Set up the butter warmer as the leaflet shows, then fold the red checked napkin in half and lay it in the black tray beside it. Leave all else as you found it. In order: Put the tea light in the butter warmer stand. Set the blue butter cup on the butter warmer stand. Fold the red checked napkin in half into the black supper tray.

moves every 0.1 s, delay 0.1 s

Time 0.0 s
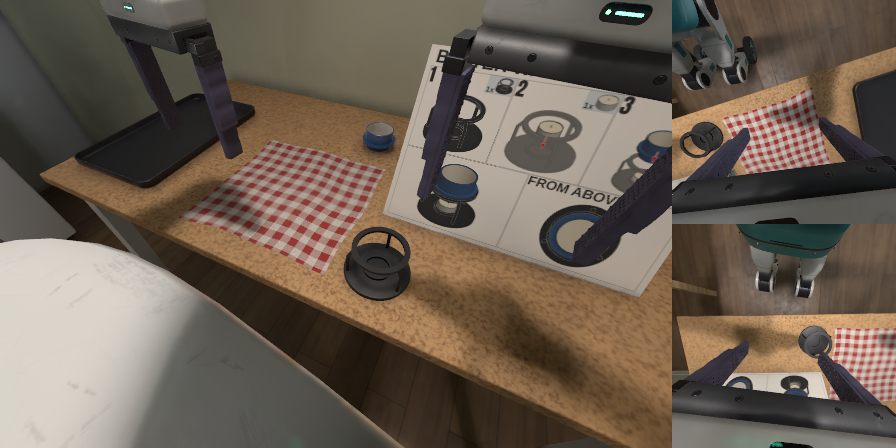C547 R535549297500600500418500557128e585493242 L448556346500600500418500557128e389500300

hold
R500498500 L500498500
R500493500e500493500 L500493500e500493500
R500487500e500486500 L500487500e500487500
R500482500e500482500 L500482500e500482500
R500477500e499480500 L500477500e501479500
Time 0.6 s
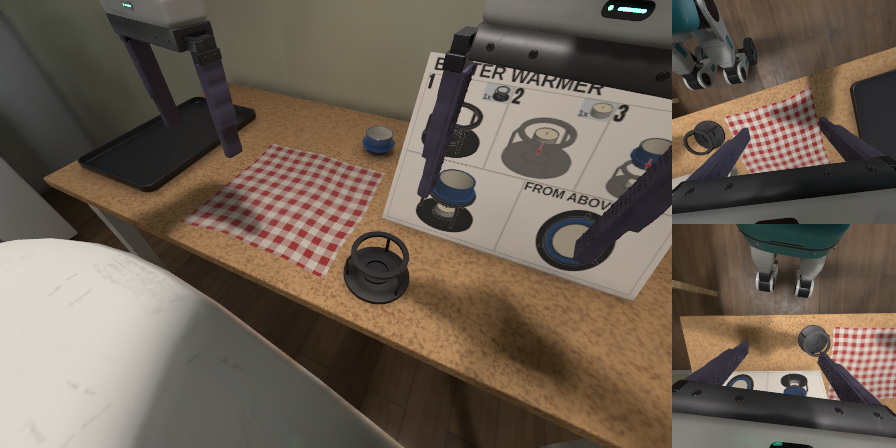C547 R535548297500600500418500557128e585494242 L448556346500600500418500557128e389501300

R500475500e499478500 L500475500e501477499
R500478500e500479500 L500478500e500478500
R500479500e500479500 L500479500e500479500
R500479500e500479500 L500479500e500479500
R500479500e500479500 L500479500e500479500
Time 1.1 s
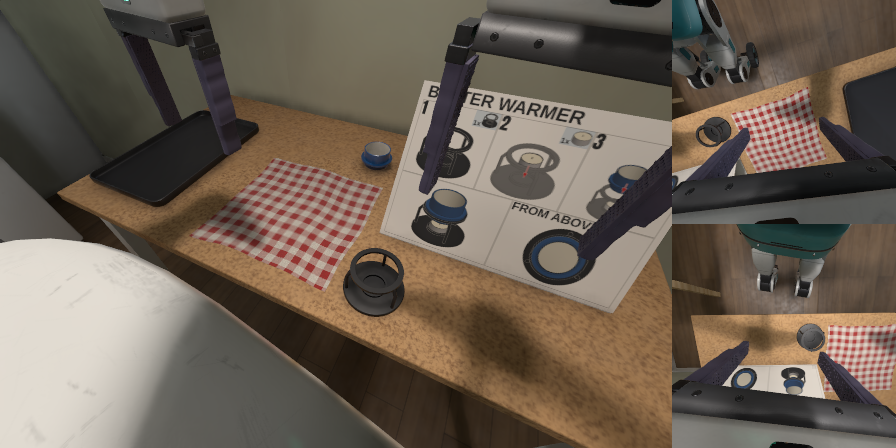C547 R535547297500600500418500557128e585494242 L448554346500600500418500557128e389500300

R500480500e500479500 L500480500e500479500
R500481500e500480500 L500480500e500480500
R500481500e500480500 L500481500e500481500
R500480500e500480500 L500480500e500480500
R500479500e500480500 L500480500e500479500
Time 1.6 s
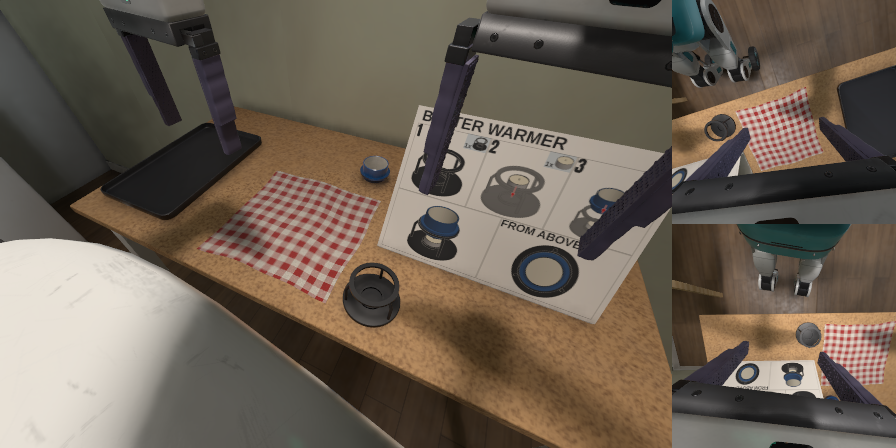C547 R536547297500600500418500557128e585493242 L448555346500600500418500557128e389500300

R500480500e500480500 L500480500e500480500
R500482500e500481500 L500481500e500481500
R500485500e501482501 L500485500e499483501
R500490500e502486501 L500491500e498487501
hold
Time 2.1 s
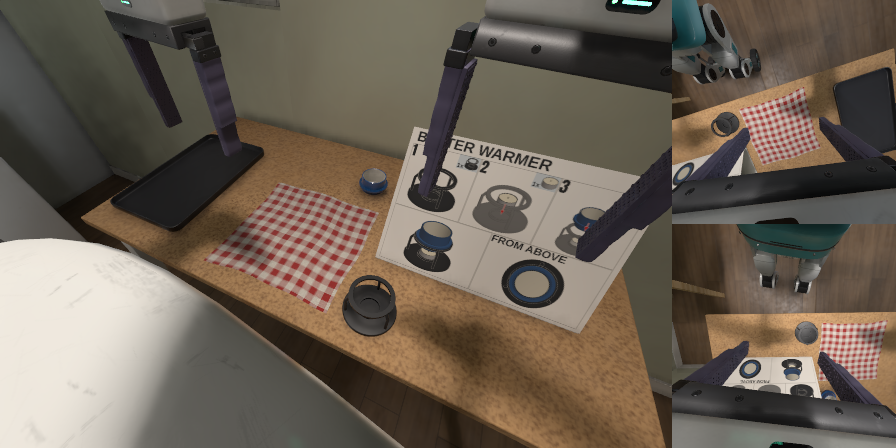C547 R535548297500600500418500557128e585494242 L448556346500600500418500557128e389500300

hold
hold
hold
L500499500
L500499500 B500500499
B501500493
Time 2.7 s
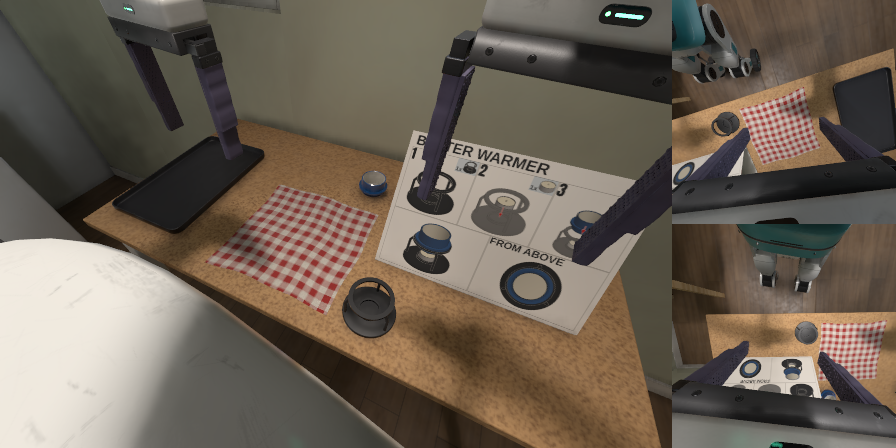C547 R535549297500600500418500557128e586493242 L448556346500600500418500557128e389500300

B503500484
B505500473
L502500501 B507500463
B508500454
B509499445
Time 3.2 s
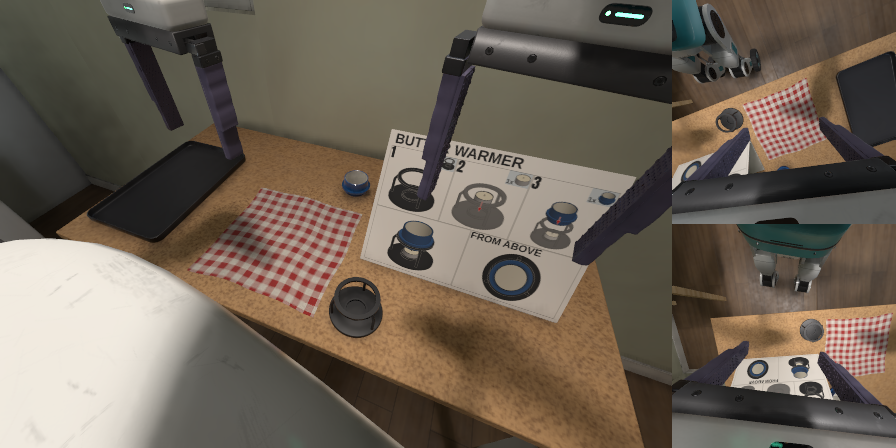C547 R536549297500600500418500557128e586493242 L448556346500600500418500557128e389500301

R501500499 B510499438
B512499432
L501500500 B513499428
B513499424
B513499422
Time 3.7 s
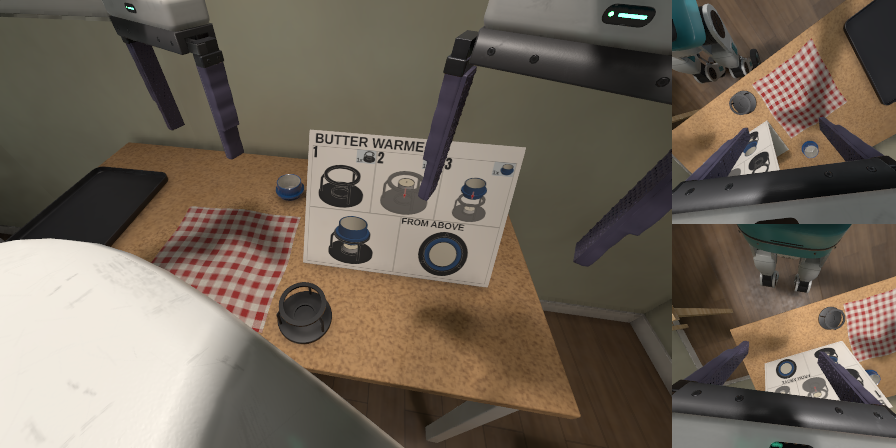C547 R536549297500600500418500558128e586493242 L448556346500600500418500557128e389500301

B513499421
B513499422
B513499424
B513499427
B512500432
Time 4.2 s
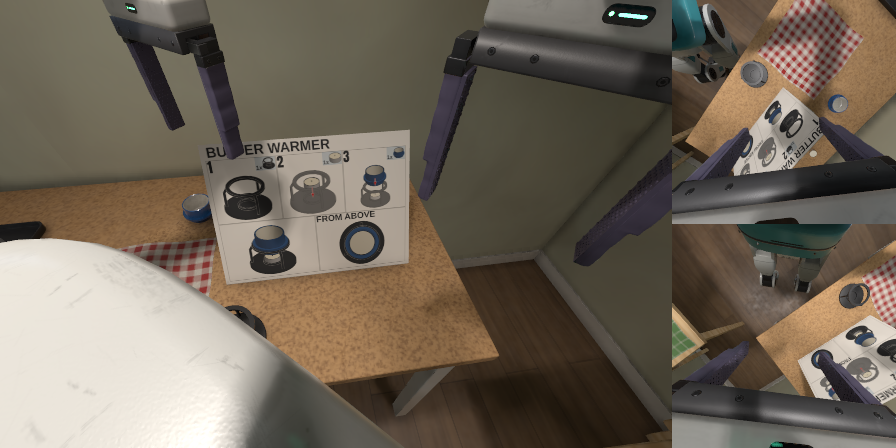C547 R536549297500600500418500557128e586493242 L448556346500600500418500557128e389499301

B510500438
B509499446
B508499454
R500500500 B507500462
L499500500 B505500472
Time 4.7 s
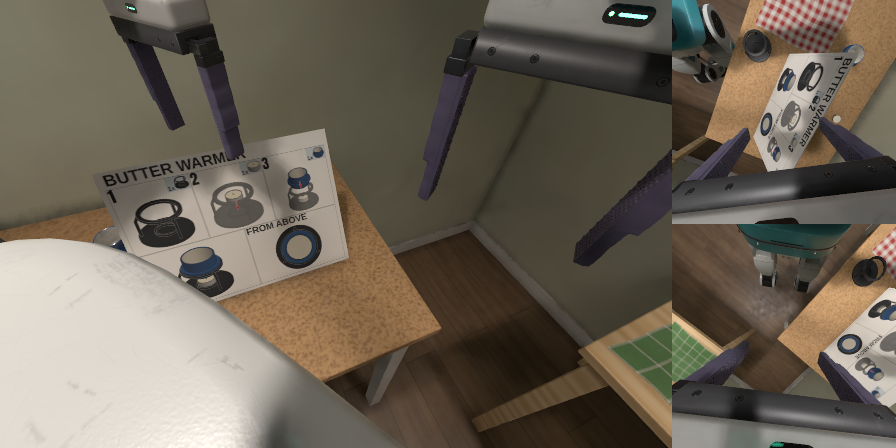C547 R536549297500600500418500557128e586493242 L448556346500600500418500557128e389499301

B503500482
R498499500 L498500499
hold
R499500500 L499500500
hold
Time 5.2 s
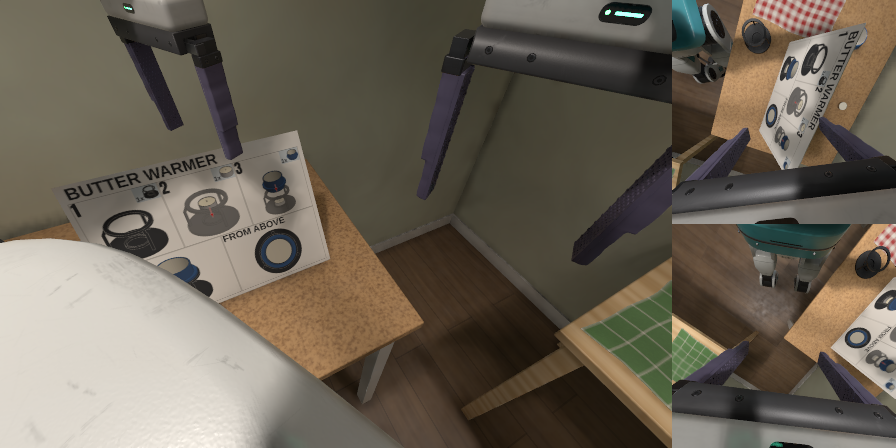C547 R535549297500600500418500557128e585493242 L448556346500600500418500557128e389500300

hold
hold
hold
L498495504508501500500
L496490508516503501500
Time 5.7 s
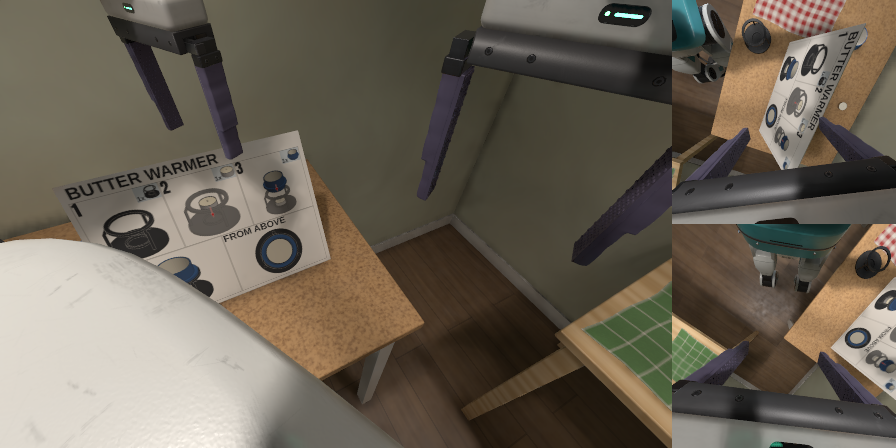C547 R535549297500600500418500557128e585493242 L448556346500600501418499558128e389500300

L491486510524504502500
L486485513529505502500e477517472
L476487513527506504500e476517465
L465490511520506508500
L451498509510507511500
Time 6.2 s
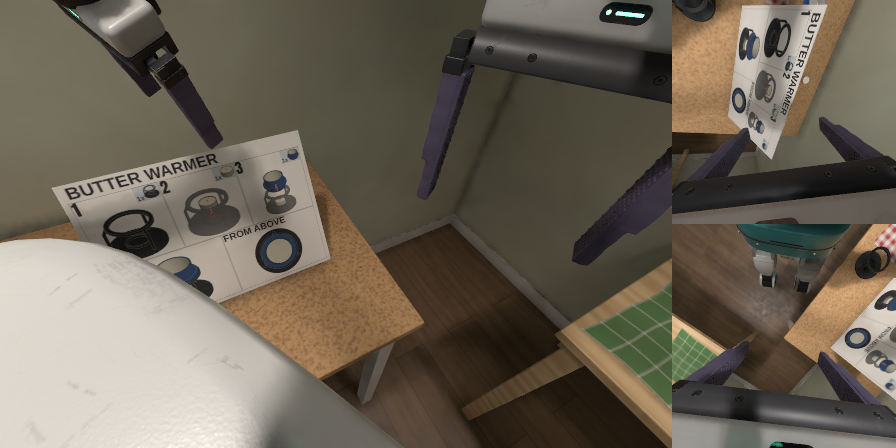C547 R535549297500600500418500557128e585493242 L439549352497589546425468558128e378507288

L440508507501506515500
L438514512497505516500
L442516520496506516500
L454517534497508512500
L468518547498509508500
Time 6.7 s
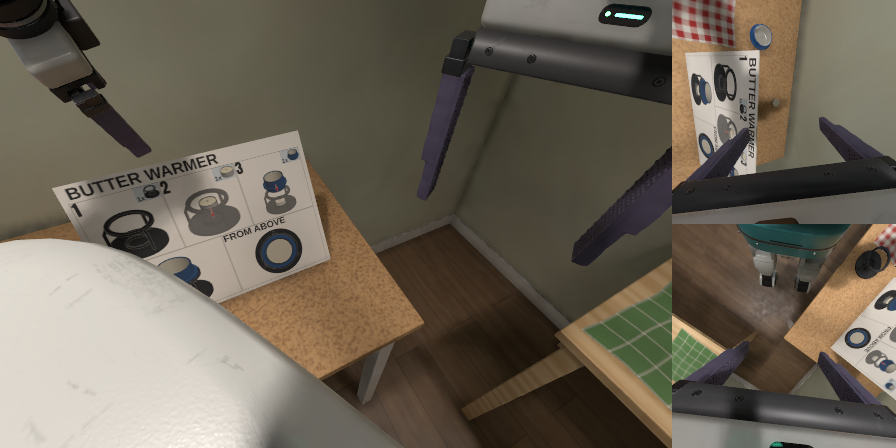C547 R535549297500600500418500557128e586493242 L409555361481586548444450566128e373511272

L482519556499509505500
L493521559499508503493
L498530554497508501500
L499540546493508500473
L498552531488506498500
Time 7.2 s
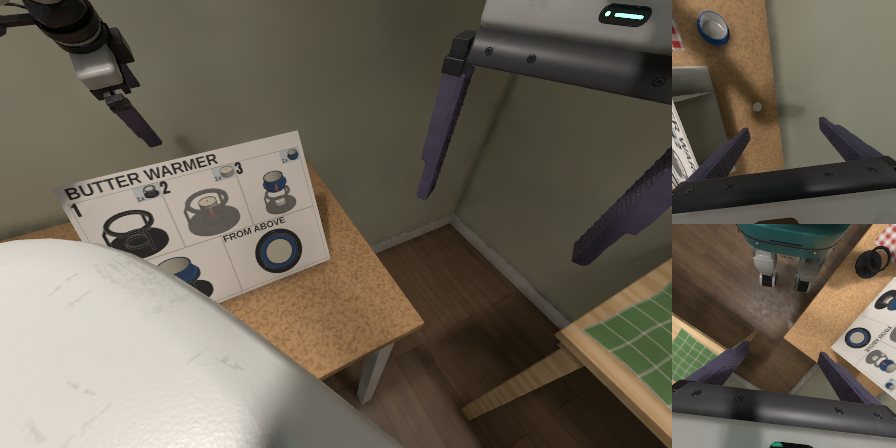C547 R535549297500600500418500557128e585493242 L402568389484587546459452577122e376517290

L499561517483504495472
L499564506481503494500
L499565500481503495482
L498565499481503495500
L499563498482502495497
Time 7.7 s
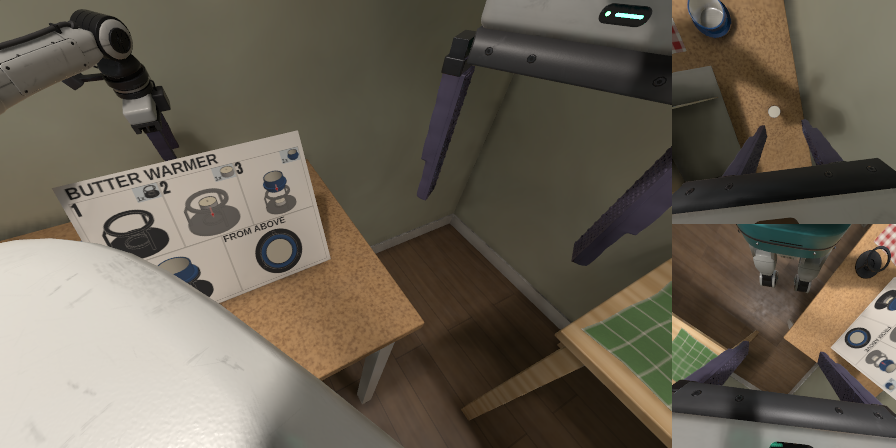C547 R535549297500600500418500557128e586493242 L401601395496599516463484592065e385535310

L500554498488501497500
L500542498494501499500
L499525499
L500510500
L500502500
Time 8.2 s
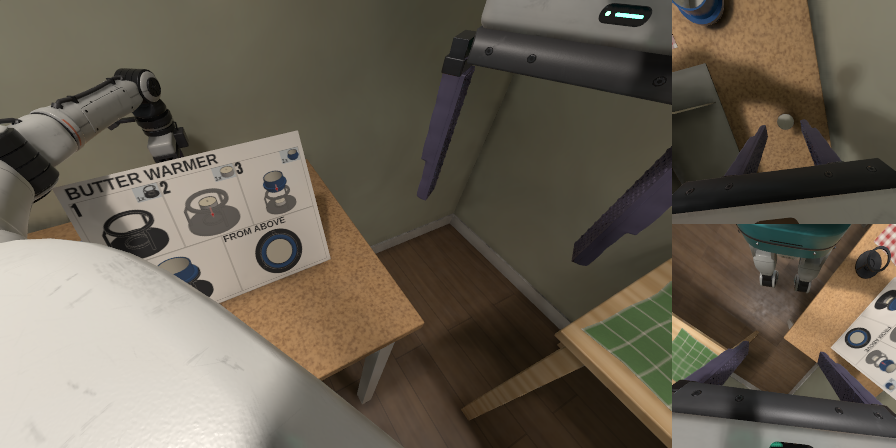C547 R535549297500600500418500557128e586493242 L400624395500600500465500594062e396551320

hold
hold
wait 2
L501515502500500500488
L502529504
L502531503
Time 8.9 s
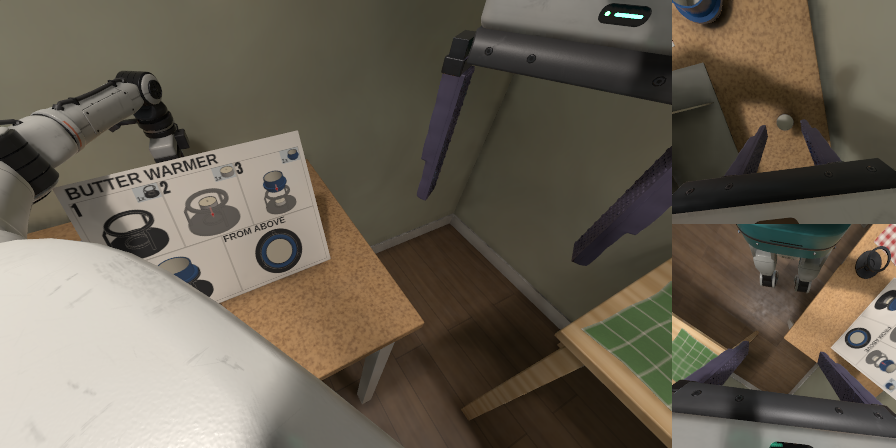C547 R535549297500600500418500557128e585493242 L400626395500600500465500594062e397552320

L501524501
L500513500
hold
hold
L500500500500500500484
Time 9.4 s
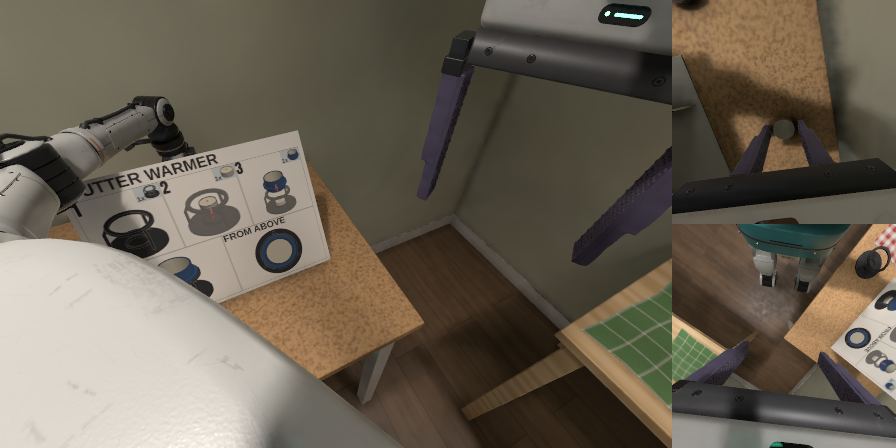C547 R535549297500600500418500557128e585493242 L401637396500600500465500594050e400556322

hold
hold
hold
L500487500500500500496
L501472500
L506458496500501500500
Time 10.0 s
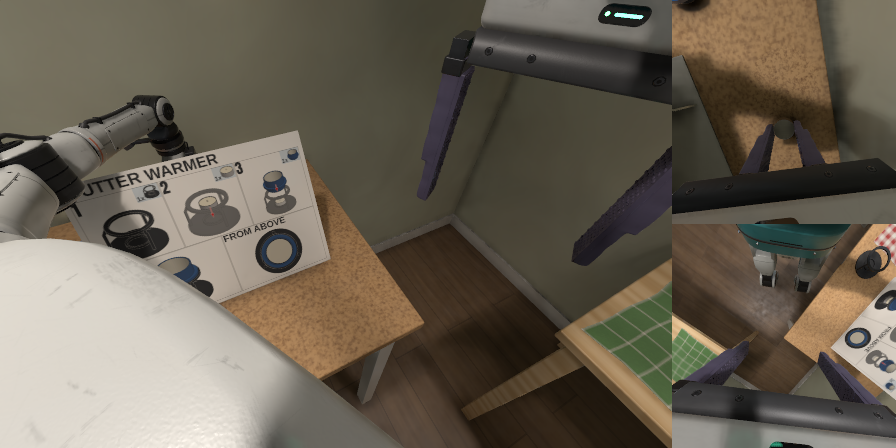C547 R535549297500600500418500557128e585493242 L401635396500600500465500594037e400556321

L512450492500502500500
L517446488499503500500
L520446486499504499500
L522448485499504499500
L522448485499504500500
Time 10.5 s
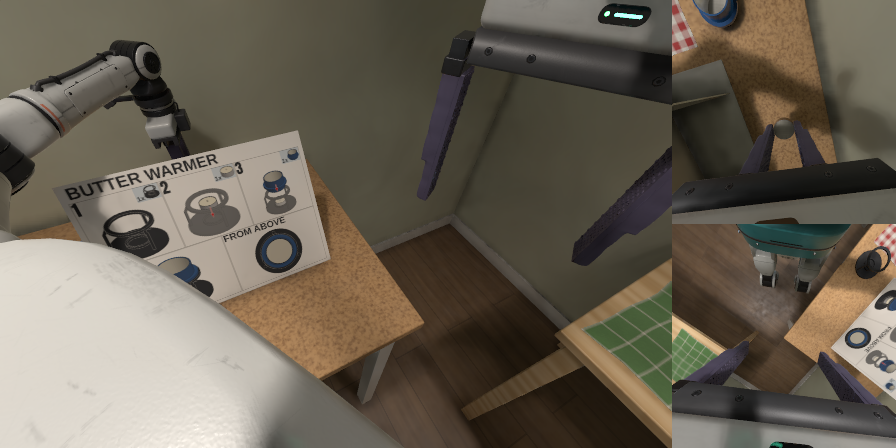C547 R535549297500600500418500557128e585493242 L408608391500600501469499595037e392546318

L522447485499504500500
L521449486499504499500
L516462490499503500500e506495506
L511475493499502500500
L510480495499502499500e503493504
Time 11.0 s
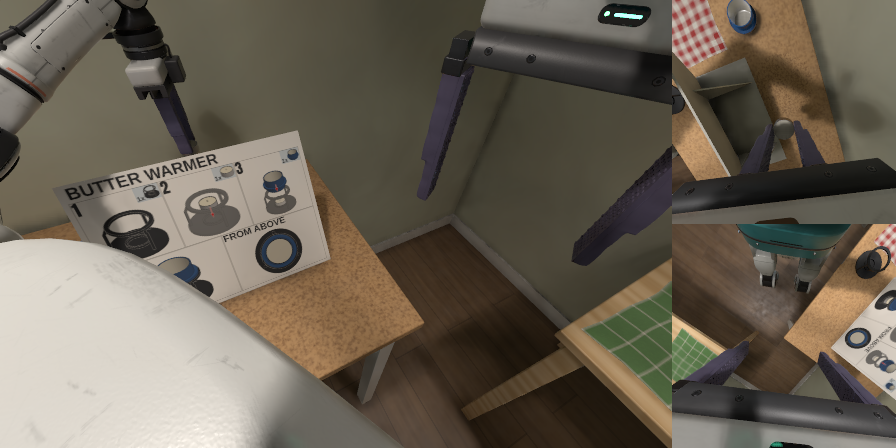C547 R535549297500600500418500557128e585493242 L419582384499600500476499597037e393541319

L509481495500502500500e501489503
Re500500500 L508480495500502500500e500484500
Re500500500 L508481495e499482499
Re500500500 L508481495500501499500e500482499
L508481495500502500500e501482498
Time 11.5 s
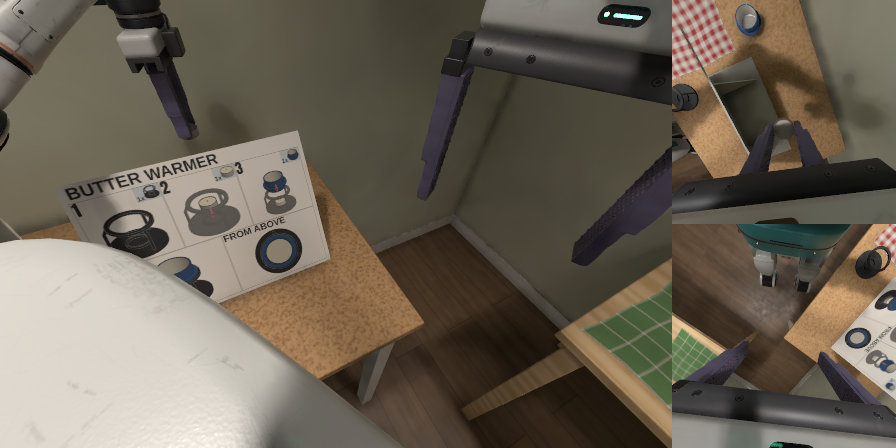C547 R535549297500600500418500557128e585493242 L423571381500600500479500598037e394535320

L508481495e501482498
L508481495500501500500e501483498
L508480495500502500500e502480498
L510476493499502500500e504477498
L510474493500502500500e504476497
